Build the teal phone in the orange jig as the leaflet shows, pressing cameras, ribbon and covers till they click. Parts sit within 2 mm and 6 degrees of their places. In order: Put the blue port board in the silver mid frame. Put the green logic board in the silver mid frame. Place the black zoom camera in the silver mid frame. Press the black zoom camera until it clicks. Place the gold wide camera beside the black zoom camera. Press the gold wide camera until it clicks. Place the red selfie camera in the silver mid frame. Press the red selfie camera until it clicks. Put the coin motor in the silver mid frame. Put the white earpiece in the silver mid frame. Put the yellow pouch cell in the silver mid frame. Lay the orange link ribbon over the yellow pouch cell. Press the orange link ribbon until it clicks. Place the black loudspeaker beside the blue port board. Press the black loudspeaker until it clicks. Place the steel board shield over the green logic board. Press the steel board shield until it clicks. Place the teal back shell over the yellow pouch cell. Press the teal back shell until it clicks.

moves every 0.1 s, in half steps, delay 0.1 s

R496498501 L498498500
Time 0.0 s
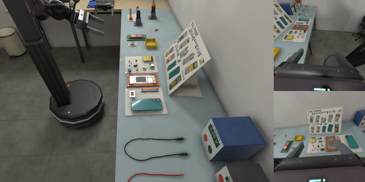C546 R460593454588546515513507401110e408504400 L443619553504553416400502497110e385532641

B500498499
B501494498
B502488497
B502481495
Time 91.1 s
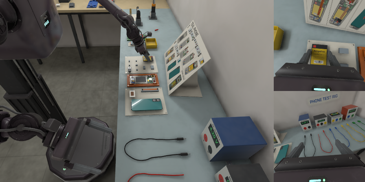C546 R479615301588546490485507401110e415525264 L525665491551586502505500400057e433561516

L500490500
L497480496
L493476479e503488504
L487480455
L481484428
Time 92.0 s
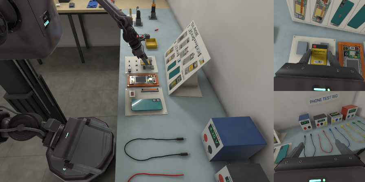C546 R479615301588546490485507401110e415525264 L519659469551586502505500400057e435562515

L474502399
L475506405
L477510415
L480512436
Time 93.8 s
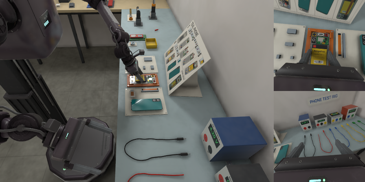C546 R479615301588546490485507401110e415525264 L511663436551586502505500400057e445573503

L498504500
L498506500
L498506500
L496506503
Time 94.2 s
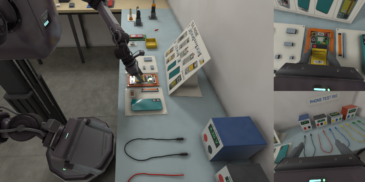C546 R479615301588546490485507401110e415525264 L511665436551586502505500400057e445573503

L498504502
hold
hold
hold
L498500502500500500504
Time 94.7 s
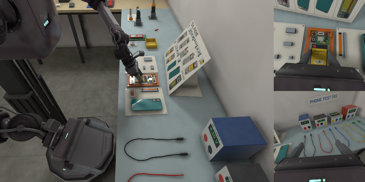C546 R479615301588546490485508401110e415525264 L511665436551586502505500400057e445574503

hold
hold
hold
L498496500
L498492500
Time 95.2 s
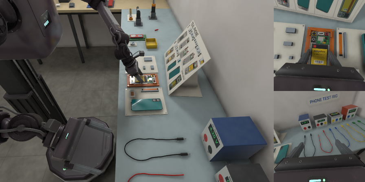C546 R479615301588546490485508401110e415525264 L511665436551586502504500400061e445574503

L498490502
L498490502
hold
hold
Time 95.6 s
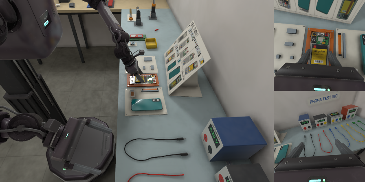C546 R479615301588546490485508401110e415525264 L511664436551586502504500400061e445573503

hold
L498492500500500500540
L500486500500502498540
L502484498499508496540
L505488493499516496540
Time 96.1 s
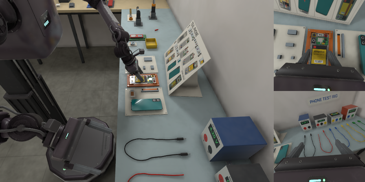C546 R479615301588546490485508401110e415525264 L511662436552586502503500400067e445573504

L508490489499524494536
L510492486499530492500
L510494486498534490500
L510496484498534490500
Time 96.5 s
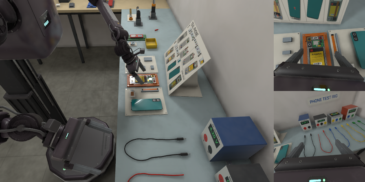C546 R479615301588546490485507401110e415525264 L513660433555583491483500401110e445569506

L510496486497534490500
L510496484497534490500
L510496484497534490500
L508498485495534491500
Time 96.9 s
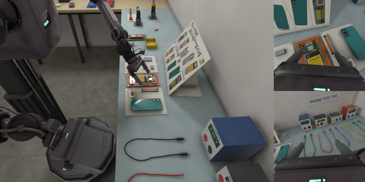C546 R479615301588546490485507401110e415525264 L516659429556579474458500409110e444567507

L508498485495534493500
L507500483495534493500
L507498483493534493500
L506498485493534493500
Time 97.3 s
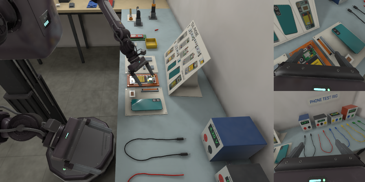C546 R479615301588546490485507401110e415525264 L518659426552574457436500424110e445565508

L506500485493532493500
L506500485493532495500
L506500485493534495500
L506500485491534495500
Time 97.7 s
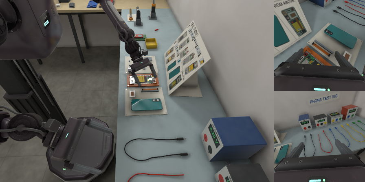C546 R479615301588546490485507401110e415525264 L520659422542569441418500442110e448565506

L504502483491534495500
L504502485491534495500
L502502486491534497500
L502502486491534497500
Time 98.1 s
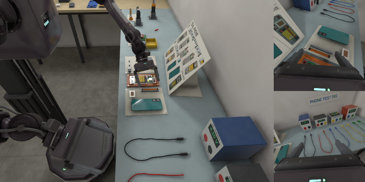C546 R479615301588546490485507401110e415525264 L521660418526563427406500466110e453565502

L502504488491532497500
L502506490492528499500
L501506492494522499500
L499506496496514499500
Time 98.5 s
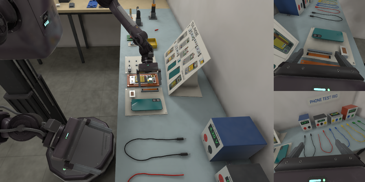C546 R479615301588546490485507401110e415525264 L522661416509558419401500489110e460567494

L500504498498508500500
L498504500
hold
hold
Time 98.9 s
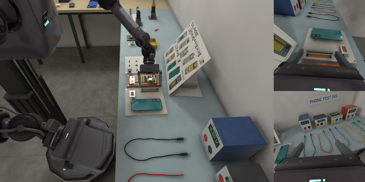C546 R479615301588546490485508401110e415525264 L522663415504557418400500494110e462568489

hold
L498502500
L498508500
L496512503
L496514503500500498500
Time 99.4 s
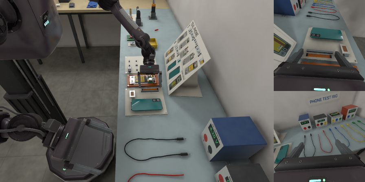C546 R479615301588546490485507401110e415525264 L522664415504557418400500494110e462569489

L498514500
L498510500
L498504502
hold
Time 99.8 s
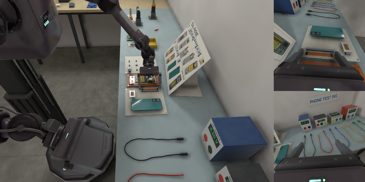C546 R479615301588546490485508401110e415525264 L522667415505557418400500494110e462571487

hold
L498500502500500500497
hold
hold
L498500502500500500497
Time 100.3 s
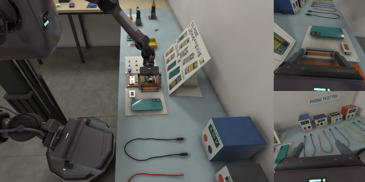C546 R479615301588546490485508401110e415525264 L522667415505557418400500494107e462571487

hold
L498500502502500500497
hold
L498500502500500500497
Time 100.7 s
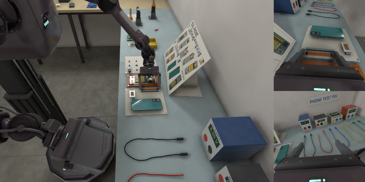C546 R479615301588546490485508401110e415525264 L522667415504557418400500495102e462571487

hold
L498500500500500500497
hold
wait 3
L496496501
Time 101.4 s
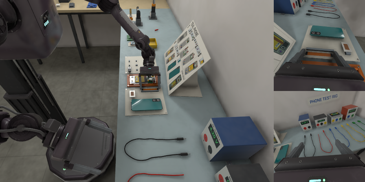C546 R479615301588546490485507401110e415525264 L522667415504557418400500495097e462571486

L496492501
L498486502
L498482500
L498482500501498504500
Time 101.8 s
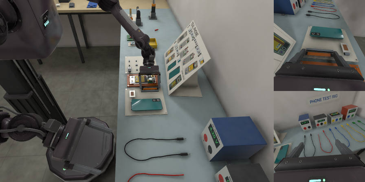C546 R479615301588546490485508401110e415525264 L522665415504557418400500495097e462570488

L496484503499494508500
L496484503500490512500
L494482503499486518500
L493478505500484524500
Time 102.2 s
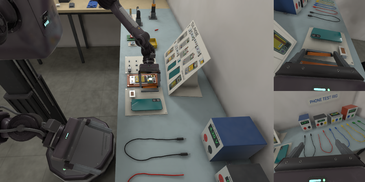C546 R479615301588546490485507401110e415525264 L522662415504558418401492489097e462568490

L491478509500480528500
L494478511498480529500
L492480513498480529500
L492482513500480528500
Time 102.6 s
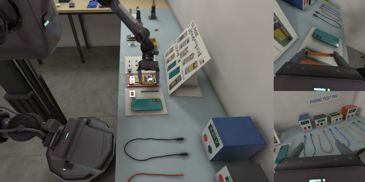C546 R479615301588546490485507401110e415525264 L520657417504558419408471475097e460566494

L493484517500480528500
L493482519498478529500
L491484520498478529500
L493486521500480528500
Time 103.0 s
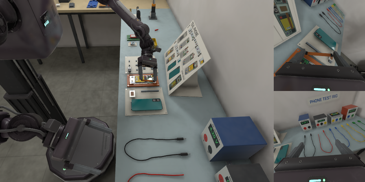C546 R479615301588546490485508401110e415525264 L519653421505559419422452460097e457564498

L493486523500480528500
L494488525500478528500
L494488525500478528500
L494490527498480529500
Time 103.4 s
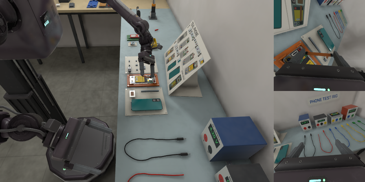C546 R479615301588546490485507401110e415525264 L518651426505560420442437448097e454563502

L496490529498480529500
L494492529500478528500
L496492529500478528500
L494494529500478528500
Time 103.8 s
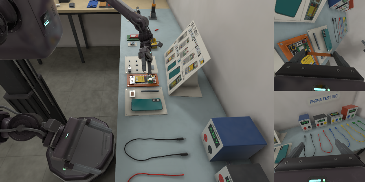C546 R479615301588546490485507401110e415525264 L517649432504561421467426441097e451563504

L497496531500478526500
L497498531500480526500
L499496531500478528500
L499498531500478528500
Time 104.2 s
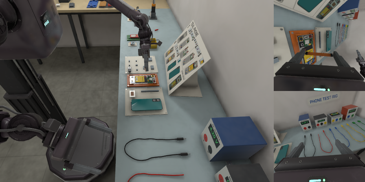C546 R479615301588546490485507401110e415525264 L517648439504562422494422438097e450562506

L497500531500478528500
L499500533500478528500
L499502533500478526500
L499504531500478526500
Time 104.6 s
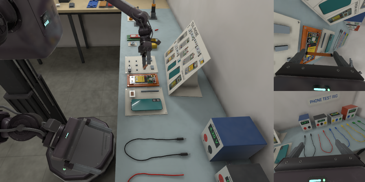C546 R479615301588546490485507401110e415525264 L517648446504563423522424439097e449562507

L499504531500478528500
L500504528498478529500
L502506528500478526500
L500508526500478526500
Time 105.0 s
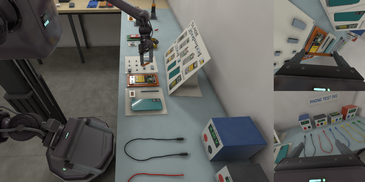C546 R479615301588546490485507401110e415525264 L518650453504564423548431445097e449563506

L500508526500478526500
L502510526500476526500
L504510524500476528500
L501512522500478528500
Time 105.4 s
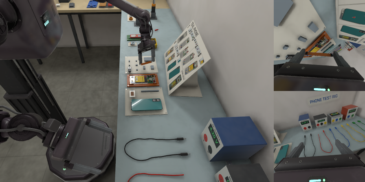C546 R479615301588546490485507401110e415525264 L519652459504565424570444456097e450564504

L501512522500478526500
L503514520500476526500
L503514518500476526500
L502516516500478526500
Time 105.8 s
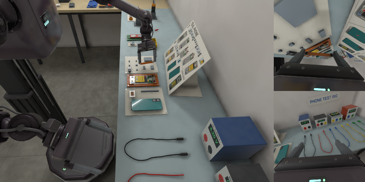C546 R479615301588546490485507401110e415525264 L520655463504565424587461471097e454566500

L502518516500478526500
L504518512502476526500
L503520510502476526500
L501520508500478526500
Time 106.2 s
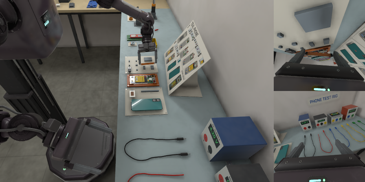C546 R479615301588546490485507401110e415525264 L521660466504566425597480488097e459568493

L503518506499480522500
L503516504501484518500
L500514502500488514500
L498510500501492508500
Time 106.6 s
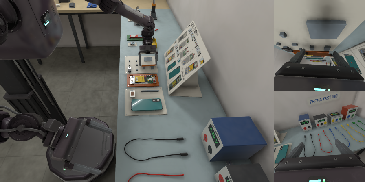C546 R479615301588546490485507401110e415525264 L522664468503567426600497501097e464571484

L496506501501496504500
hold
hold
hold
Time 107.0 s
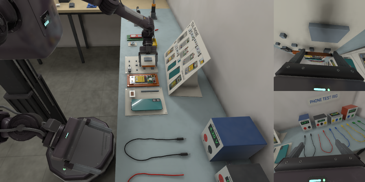C546 R479615301588546490485507401110e415525264 L522666468503567426600500504097e464572482

hold
hold
L496498499
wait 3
L496500499500498500500
L496504499
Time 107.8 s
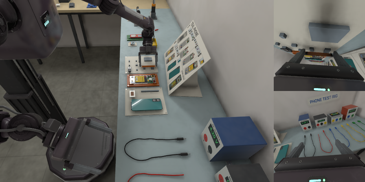C546 R479615301588546490485507401110e415525264 L522666468503567426600500504097e464572482

L496504501
hold
hold
L498498498500500500512
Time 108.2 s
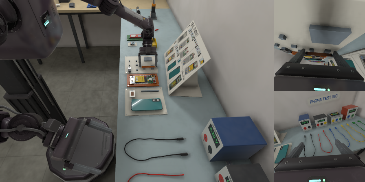C546 R479615301588546490485507401110e415525264 L522667467504567426600500505097e464573482

hold
hold
hold
hold
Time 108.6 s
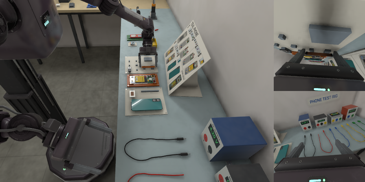C546 R479615301588546490485507401110e415525264 L522667467504567426600500505103e464573482

L496498501
hold
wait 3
L496496501
L498486500
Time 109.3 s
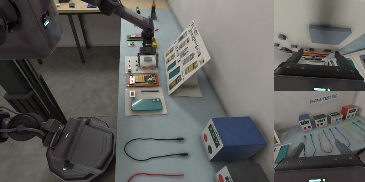C546 R479615301588546490485507401110e415525264 L522667467503567426600500505109e464573482

L498476498
L496474499
L496480499
L496488499
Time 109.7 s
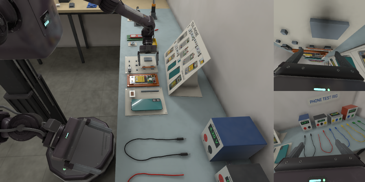C546 R479615301588546490485507401110e415525264 L522663467504567426600500505109e464571484

L496494499
hold
hold
L496494499502502500460
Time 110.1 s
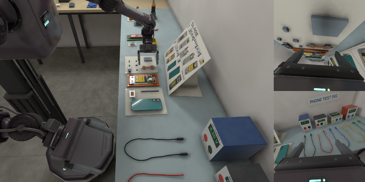C546 R479615301588546490485507401110e415525264 L522662467504567426600500505109e464570485

L494492499504506499460
L494494501510510498460
L494496501514516500500
L492496499518522499460
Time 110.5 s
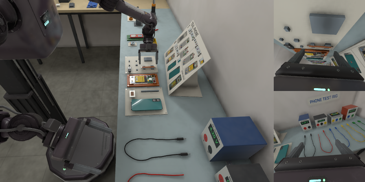C546 R479615301588546490485507401110e415525264 L522661468500571430600500499094e464569485

L492496499522526499460
L490496502524526496460
L492498501523526494460
L492498503521526495471e505478507
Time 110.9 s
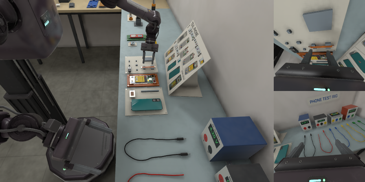C546 R479615301588546490485507401110e415525264 L521661468489582444598500480041e467564485

L494498501521526495500
L494500503523526492500
L494500503523526490500
L496498503521526489500
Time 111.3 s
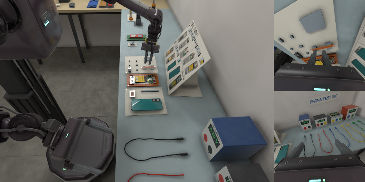C546 R479615301588546490485507401110e415525264 L520661468484591462592500460019e467560488

L496500503519526489500
L496500503519526489500
L498500502520528487500
L498500502518528485500
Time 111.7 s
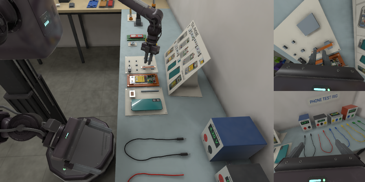C546 R479615301588546490485507401110e415525264 L520661469486597479582500442019e466556491

L500498502518526485500
L501500504518526485500
L500500502516526483500
L500498500513526482500
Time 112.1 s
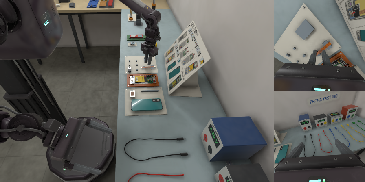C546 R479615301588546490485507401110e415525264 L521661469495600495568500426019e465553494

L500500502513526482500
L502500500513526480500
L502500500513526480500
L504500499511526480500
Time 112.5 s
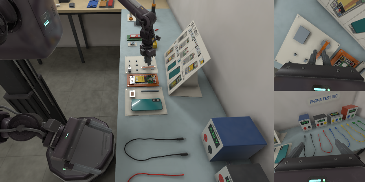C546 R479615301588546490485507401110e415525264 L521662469510599505551500414019e462551498

L504498499509526478500
L504498499509528478500
L504500499509526478500
L504502497507526477500
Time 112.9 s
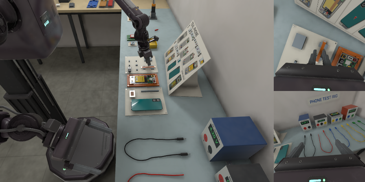C546 R479615301588546490485507401110e415525264 L523662469527596509532500405019e459550502

L501502496505526477500
L501500496503524479500
L501500496503522481500
L502502498502518484500
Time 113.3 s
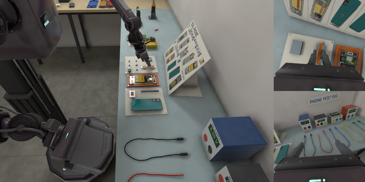C546 R479615301588546490485507401110e415525264 L524662468544590506513500401019e455550507

L502504498500512488500
L500504498499508494500
L498502500500504498500
hold
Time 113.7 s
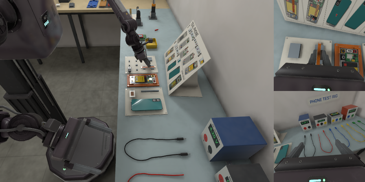C546 R479615301588546490485507401110e415525264 L524663467550586502505500400019e452550508

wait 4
L500500500
hold
hold
hold
L498506500
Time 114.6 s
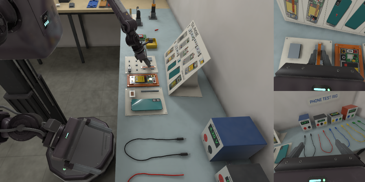C546 R479615301588546490485507401110e415525264 L524663467550586502505500400019e452550508

L498512500500500498500
L496512501
L496508503
L498502502
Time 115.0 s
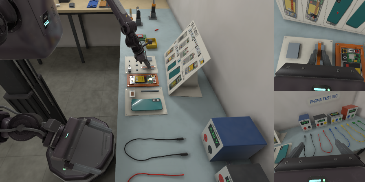C546 R479615301588546490485507401110e415525264 L524666467551586502505500400019e453551508

hold
hold
L500498500500500500497
L498498500500500500496
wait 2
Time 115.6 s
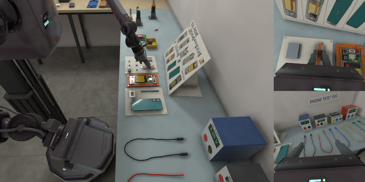C546 R479615301588546490485507401110e415525264 L524666467551586502505500400019e453552508

L498500500500500500497
hold
L498498500500500500497
hold
